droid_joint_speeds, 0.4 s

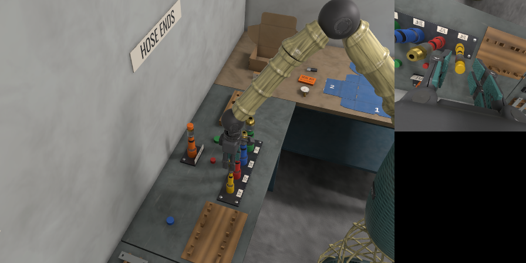R joints 141 -1 12 109 -12 -34 28, 705 -111 215, 0 1 -100, 14 99 1, 45. Torso joints 713. Base. Camera 555 838 1388, 20 -66 -72, -97 -25 -4

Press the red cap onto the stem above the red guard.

[0.07, 0.02, 0.01, 0.00, 0.01, -0.07, -0.01, 0.60, 0.001, 0.000, 0.000, 0.000]
